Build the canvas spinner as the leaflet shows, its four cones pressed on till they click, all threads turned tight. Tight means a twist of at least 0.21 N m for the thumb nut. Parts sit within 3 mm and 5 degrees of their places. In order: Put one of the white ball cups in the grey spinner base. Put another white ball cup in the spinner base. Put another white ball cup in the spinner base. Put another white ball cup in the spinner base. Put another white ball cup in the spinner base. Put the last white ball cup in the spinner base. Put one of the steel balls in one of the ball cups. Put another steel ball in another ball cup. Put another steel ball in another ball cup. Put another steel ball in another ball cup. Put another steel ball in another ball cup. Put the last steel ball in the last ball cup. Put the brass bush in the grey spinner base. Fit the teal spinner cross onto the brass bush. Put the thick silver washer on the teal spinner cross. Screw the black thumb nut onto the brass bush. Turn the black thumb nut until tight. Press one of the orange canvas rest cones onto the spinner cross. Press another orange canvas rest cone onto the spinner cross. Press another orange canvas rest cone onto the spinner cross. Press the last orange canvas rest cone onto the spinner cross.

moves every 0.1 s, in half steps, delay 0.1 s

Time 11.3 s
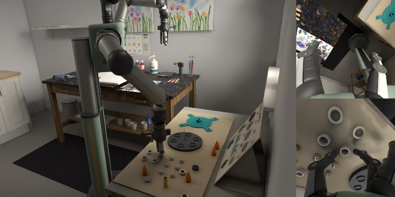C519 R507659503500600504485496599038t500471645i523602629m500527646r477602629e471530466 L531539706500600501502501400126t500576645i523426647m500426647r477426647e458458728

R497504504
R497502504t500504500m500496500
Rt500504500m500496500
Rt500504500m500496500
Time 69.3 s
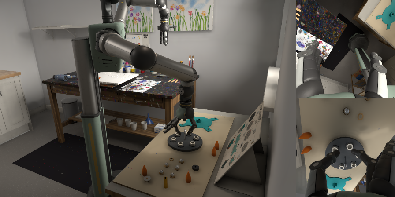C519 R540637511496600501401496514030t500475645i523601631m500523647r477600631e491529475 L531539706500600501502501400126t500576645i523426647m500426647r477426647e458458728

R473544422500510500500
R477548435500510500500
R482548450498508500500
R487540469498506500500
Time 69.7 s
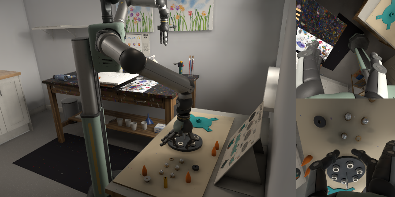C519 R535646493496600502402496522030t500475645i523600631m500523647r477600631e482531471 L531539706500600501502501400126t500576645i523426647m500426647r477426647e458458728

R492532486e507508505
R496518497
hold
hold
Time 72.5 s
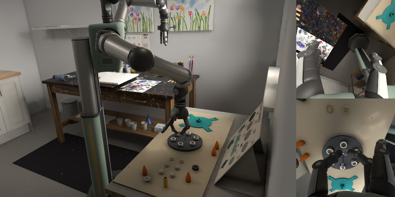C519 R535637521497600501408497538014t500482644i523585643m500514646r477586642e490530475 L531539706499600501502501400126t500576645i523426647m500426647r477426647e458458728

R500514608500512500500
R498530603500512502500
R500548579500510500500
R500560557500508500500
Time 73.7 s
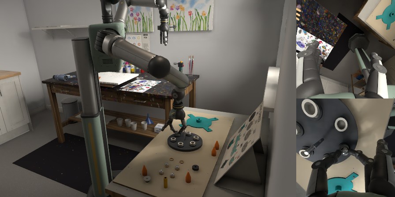C519 R535652549497600502413496549017t500480645i523585643m500516646r477586642e509543494 L531539706500600501502501400126t500576645i523426647m500426647r477426647e458458728

Rt500496500i500505497m500506500r500505497
Rt500497500i500507495r500509494
Ri500511492r500506496
Ri500508494r500505496
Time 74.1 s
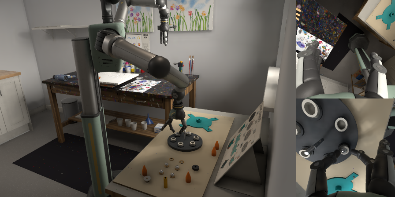C519 R535652549497600502413496549026t500477645i523590640m500521646r477592638e509543494 L531539706500600501502501400126t500576645i523426647m500426647r477426647e458458728

Ri500508494r500505496
Ri500507494r500506495
Ri500506495r500507494
Rt500499500
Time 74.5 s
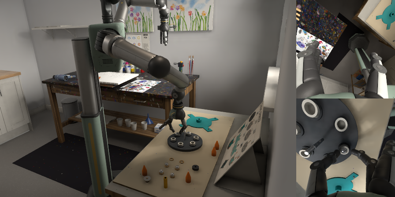C519 R535652549497600502413496549027t500477645i523600632m500521646r477598633e509543494 L531539706500600501502501400126t500576645i523426647m500426647r477426647e458458728

Ri500503497
Rr500502498
R498498502t500499500m500502500
R496478499i500503497
R495456495500502500500
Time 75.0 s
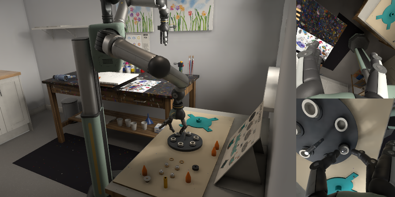C519 R535652549497600502413496549028t500476645i523600631m500522646r477602629e509543494 L531539706500600501502501400126t500576645i523426647m500426647r477426647e458458728

R491438480500508500500
R483428458500516500500
R475440435500522500500
R470460416500524502500i500503497
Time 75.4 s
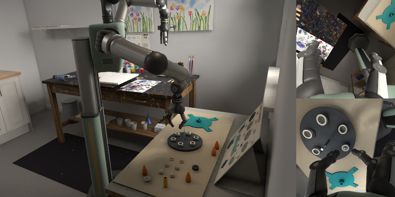C519 R534639544497600502416497554030t500476645i523601631m500523646r477603629e504536487 L531539706499600500502500400126t500576645i523426647m500426647r477426647e458458728

R467482407500526502500
R466496405500526500500
R466510405500526500500
R466518405500524500500
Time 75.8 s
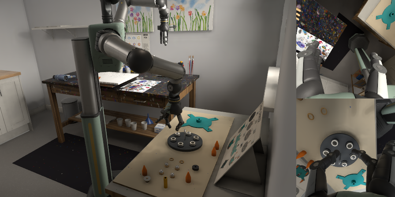C519 R527634524498600503428496569030t500476645i523601631m500523646r477603629e487531473 L531539706500600501502501400126t500576645i523426647m500426647r477426647e458458728

R467524407500524500500
R467530407500524500500
R469538409498524500500
R468542413498524500500
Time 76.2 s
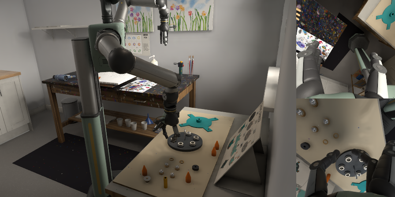C519 R520639502498600504442496581030t500476645i523601631m500523646r477603629e470528466 L531539706500600501502501400126t500576645i523426647m500426647r477426647e458458728

R473544424500522500500
R478544441500520500500
R484540461498516500500
R491532480
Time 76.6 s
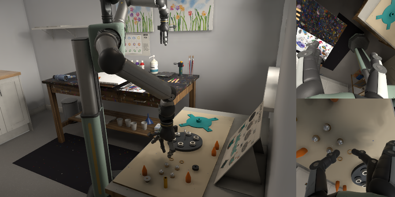C519 R515649485498600504457496590030t500476645i523601631m500523646r477603629e463528464 L531539706500600501502501400126t500576645i523426647m500426647r477426647e458458728

R495518493500504500500
R496504501500502500500
R497500504
Re508496501
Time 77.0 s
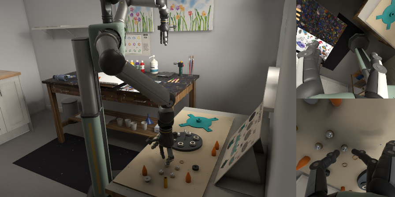C519 R514653482498600504461496592030t500476645i523601631m500523646r477603629e463529464 L531539706499600501502501400126t500576645i523426647m500426647r477426647e458458728

hold
hold
hold
R500514502
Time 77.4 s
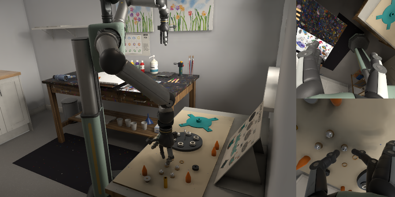C519 R514653482498600504460496592030t500476645i523601631m500523646r477603629e464529464 L531539706500600501502501400126t500576645i523426647m500426647r477426647e459458728

R502526502
R500528502
R500522502t500501500i500502498m500499500
R497514504t500504500m500495500
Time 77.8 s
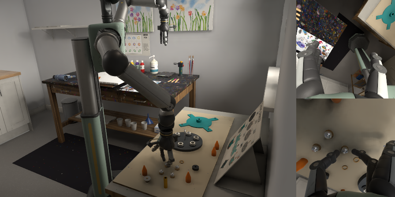C519 R514658482498600504460496592030t500476645i523601631m500523646r477603629e467531465 L531539706500600501502501400126t500576645i523426647m500426647r477426647e459458728

Rm500496500
Rt500504500m500496500
Rt500504500m500496500
Rt500504500m500496500
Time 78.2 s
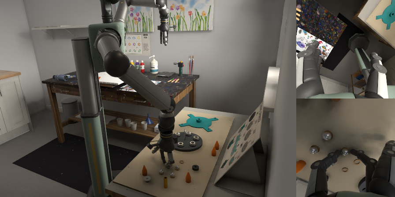C519 R514660482498600504460496592023t500479645i523600632m500519646r477603629e468531466 L531539706500600501502501400126t500576645i523426647m500426647r477426647e458458728

Rt500504500m500496500
Rt500502499m500497499r500499501
Rt500505498i500500499m500493497r500496504
R499498504t500508497i500497502m500487495r500494505
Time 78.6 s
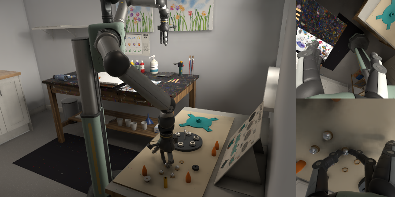C519 R514660482498600504460496592017t500482645i523600632m500516646r477603629e467531466 L531539706500600501502501400126t500576645i523426647m500426647r477426647e459458728

R501480506t500509497i500494504m500487495r500494505
R508456514t500510497i500495504m500486495r500494505
R523438532500498500500i500497502r500494505
R536432549500496500500i500499501r500493505
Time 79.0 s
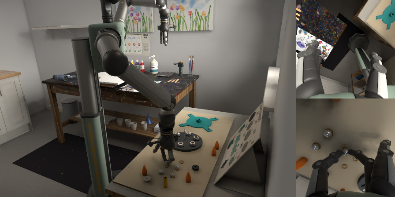C519 R516655483499600504460496592014t500483644i523591639m500514646r477596634e466530465 L531539706500600501502501400126t500576645i523426647m500426647r477426647e458458728

R550438563500496500500i500499501
R558450573500496500500i500498501
R562462576500494500500i500498501r500496503
R564468578500494502500r500495503e574504529
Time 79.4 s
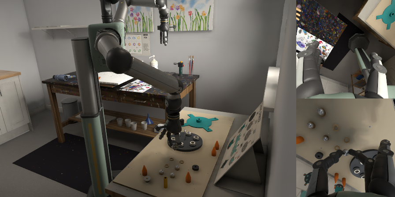C519 R526641495499600504458496590014t500483644i523589640m500515646r477589639e472529466 L531539706500600501502501400126t500576645i523426647m500426647r477426647e459458728

R567476583500496502500
R567484583498496500500r500499500
R565496584498494500500r500499500
R567506583500494500500r500498501
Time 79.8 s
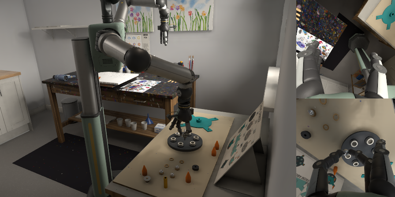C519 R541636513498600503454496589014t500483644i523584643m500515646r477585642e489530474 L531539706500600501502501400126t500576645i523426647m500426647r477426647e458458728

R565520580500496500500r500496502
R558534573500496498500
R545550558500494498500
R531558542r500497501
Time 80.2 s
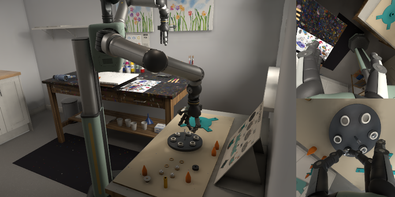C519 R555640530498600503451496587014t500483644i523584643m500515646r477582643e506535488 L531539706500600501502501400126t500576645i523426647m500426647r477426647e458458728

R516554523
R504542511t500507497i500504498m500489496
R499522504t500502499i500501499m500496499r500501500
Rt500499500i500499500m500501500r500502499
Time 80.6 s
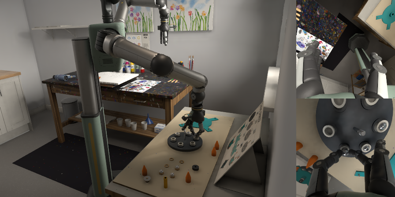C519 R560652536498600503449496586014t500483644i523584643m500515646r477579645e511542497 L531539706500600501502501400126t500576645i523426647m500426647r477426647e458458728

Ri500499501
R498500502t500499500i500497502m500501500
Rt500499500r500501500
Rt500496500i500503498m500503500r500505498
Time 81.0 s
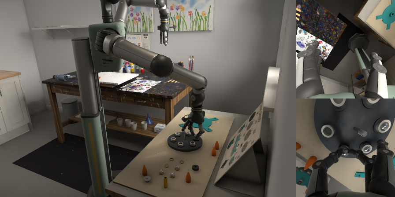C519 R560652536498600504449496586017t500482645i523584643m500517646r477581644e511542497 L531539706500600501502501400126t500576645i523426647m500426647r477426647e458458728

Rt500495500m500504500r500504498
Rt500496500i500506496r500504498
Ri500510493m500503500r500510494
Ri500511492r500512492
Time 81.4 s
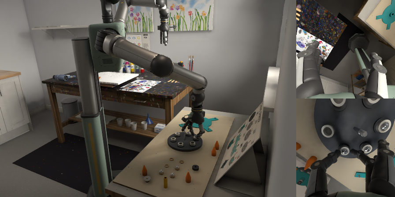C519 R560652536498600504449496586024t500478645i523586641m500520646r477585642e511542497 L531539706500600501502501400126t500576645i523426647m500426647r477426647e458458728

Ri500511492r500512491
Ri500509493r500508493
Ri500506495r500508493
Rr500506495
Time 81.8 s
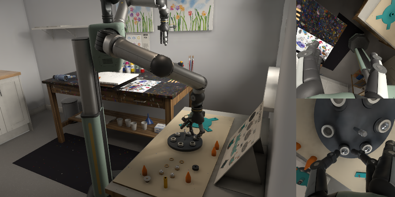C519 R560652536498600504449496586027t500477645i523599632m500521646r477596635e511542497 L531539706500600501502501400126t500576645i523426647m500426647r477426647e458458728

Rr500506495
hold
R498496502t500498500i500501498m500501500
R494478497e495482485
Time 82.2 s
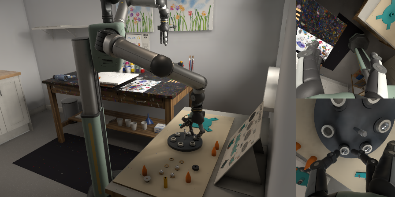C519 R560652536498600504449496586027t500477645i523601631m500522646r477602630e511542497 L531539706500600501502501400126t500576645i523426647m500426647r477426647e458458728

R488458486500502500500i500502498
R473450459500508500500i500504496m500501500
R457454432500516500500i500504496
R447466418500518500500
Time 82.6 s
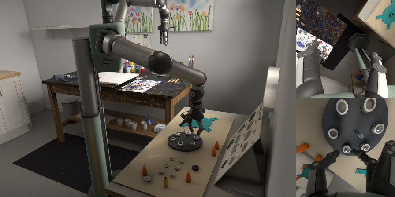C519 R558645531499600503452496587029t500475645i523599632m500522646r477603629e508537491 L532539706499600500502500400126t500576645i523426647m500426647r477426647e458458728

R444478411500516500500i500504496
R443490409500516502500i500504496
R445498409500516502500
R445504407500516500500
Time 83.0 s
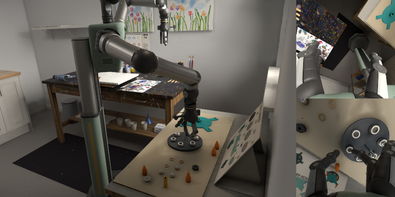C519 R546639511499600504463496593030t500475645i523599632m500523646r477603629e492532476 L531539706500600501502501400126t500576645i523426647m500426647r477426647e458458728

R445510409500516500500
R443518409500516500500
R446526414500516500500
R452538423500516500500
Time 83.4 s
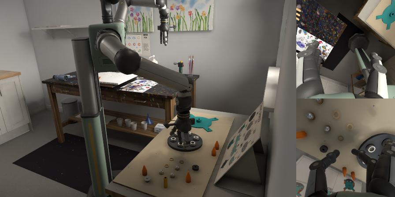C519 R535641490499600504475496597030t500475645i523599632m500523646r477603629e476530468 L531539706500600501502501400126t500576645i523426647m500426647r477426647e458458728

R464546441500514500500
R476546463498510500500
R487538483e509512506
R494520497e513504504
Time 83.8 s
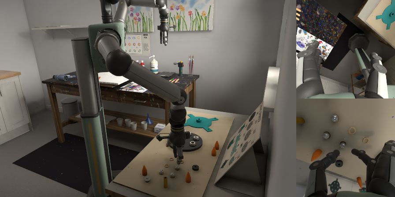C519 R527651476500600504485496599030t500475645i523599632m500523646r477603629e470531466 L531539706500600501502501400126t500576645i523426647m500426647r477426647e458458728

R498506502500500500500
hold
hold
R498514502
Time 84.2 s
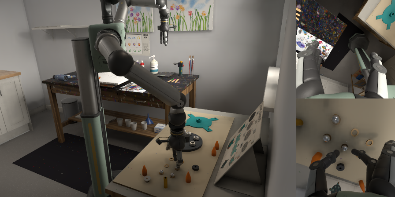C519 R526653475499600504485496599030t500475645i523599632m500523646r477603629e471531466 L531539706499600500502500400126t500576645i523426647m500426647r477426647e458459728

R500526502
R498528502
R499522504t500501500i500504497m500499500
R497512504t500505500m500495500
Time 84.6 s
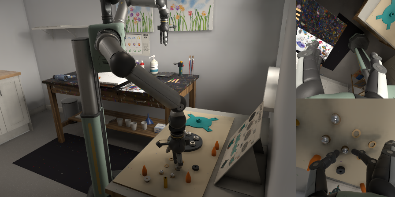C519 R527658475499600504485496599030t500475645i523599632m500523646r477603629e473533467 L531539706500600501502501400126t500576645i523426647m500426647r477426647e458458728

R498504502
Rm500495500
R497500504t500505500m500495500
R497500504m500496500
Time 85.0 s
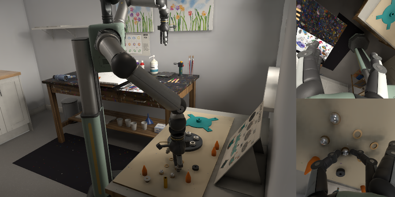C519 R527660475499600504485496599022t500479645i523602629m500519647r477603629e474534468 L531539706500600501502501400126t500576645i523426647m500426647r477426647e458458728

Rt500502500m500499500
Rt500503499i500499501m500494498r500499501
Rt500507497i500496504m500488495r500496503
R497496504t500510496i500494505m500484493r500493506
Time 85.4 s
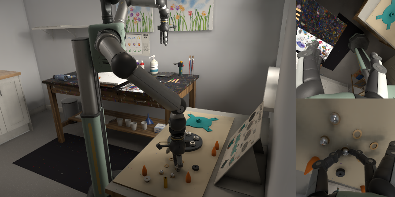C519 R527660475499600504485496599017t500482645i523603629m500516647r477603629e474534468 L531539706500600501502501400126t500576645i523426647m500426647r477426647e458458728

R498480514i500493506m500486494r500494505
R499464528i500492506m500486495r500494505
R498456557i500494504r500494505
R498458583r500493505
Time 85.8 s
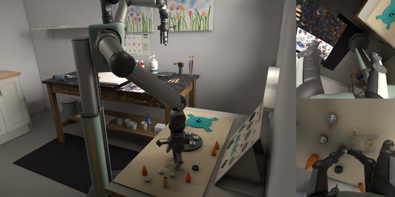C519 R527655478500600504485496599014t500483644i523594636m500514646r477596635e472532467 L531539706499600501502501400126t500576645i523426647m500426647r477426647e458458728

R499466599t500510497i500495503
R500478606i500494504
R502486608i500494504m500486494r500497502
R500492608
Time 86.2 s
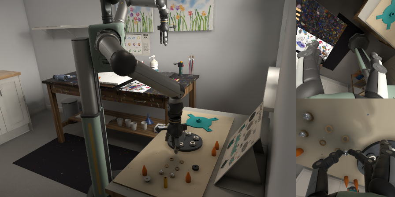C519 R527648498500600504485496599013t500483644i523588641m500514646r477589640e475532468 L531539706500600501502501400126t500576645i523426647m500426647r477426647e458458728

R499500609i500499500e549516525
R499504609e555518532
R500510595
R498518583i500497501
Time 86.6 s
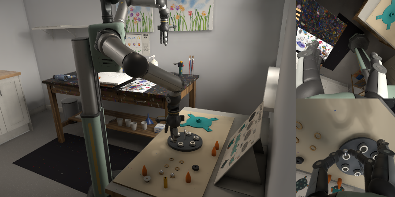C519 R527647521500600504485496599013t500483645i523584643m500514646r477587641e486536474 L531539706500600501502501400126t500576645i523426647m500426647r477426647e458458728

R498522557
R498522534t500507497m500489496
R499516516t500502499i500501500m500496499
Rt500499500i500503499m500501500
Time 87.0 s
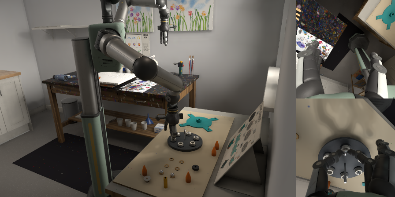C519 R527652534499600504486496599013t500483645i523581643m500514646r477587641e494541480 L531539706500600501502501400126t500576645i523426647m500426647r477426647e458458728

hold
Rt500499500m500501500
R497500504t500499500
Rt500497500m500502500
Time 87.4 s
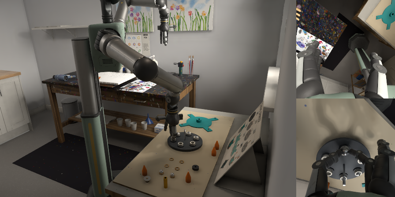C519 R527652535499600504486496599017t500481645i523584642m500516647r477587641e495542481 L531539706500600501502501400126t500576645i523426647m500426647r477426647e458458728

Rt500496500i500507496m500505500r500506496
Rt500496500i500511493m500505500r500508494
Ri500511493m500504500
Ri500507494r500504497
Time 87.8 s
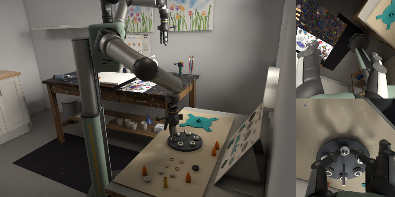C519 R527652535499600504486496599024t500478645i523590639m500520647r477592638e495542481 L531539706500600501502501400126t500576645i523426647m500426647r477426647e458458728

Rt500499500i500505495r500511491
Ri500504496
Ri500505496r500508494
hold
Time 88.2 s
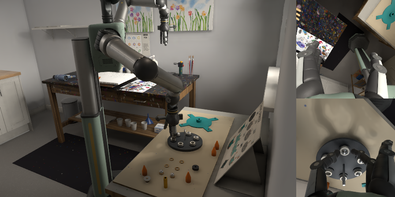C519 R527652535499600504486496599027t500477645i523594636m500522647r477598633e495542481 L531539706500600501502501400126t500576645i523426647m500426647r477426647e458458728

Rr500502498
Ri500504497
Ri500504496
Ri500504496
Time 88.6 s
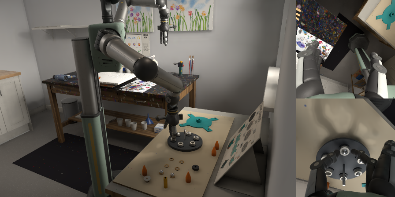C519 R527652535499600504486496599027t500477645i523598633m500522647r477602630e495542481 L531539706500600501502501400126t500576645i523426647m500426647r477426647e458458728

R498496502t500499500m500501500
R495484493500504500500
R490470478500508500500
R481470448500516500500t500499500
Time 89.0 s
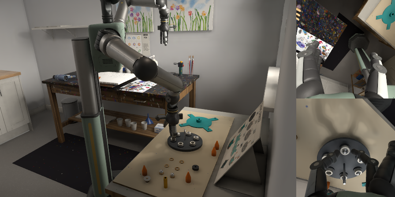C519 R527651534499600504487496599028t500476645i523602630m500522647r477602629e494541480 L531539706499600501502501400126t500576645i523426647m500426647r477426647e458458728

R473476424500524500500
R469484411500528500500
R468490405500528500500
R468496405500526500500
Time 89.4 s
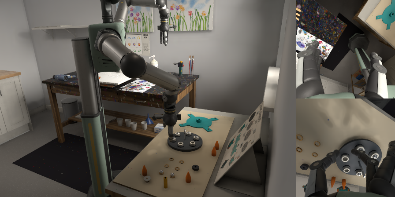C519 R522645518500600504503496600029t500475645i523602629m500523647r477602629e480534471 L531539706500600501502501400126t500576645i523426647m500426647r477426647e458458728

R468498403498524500500
R468502405500524500500
R468506405500526500500
R468510405500526500500
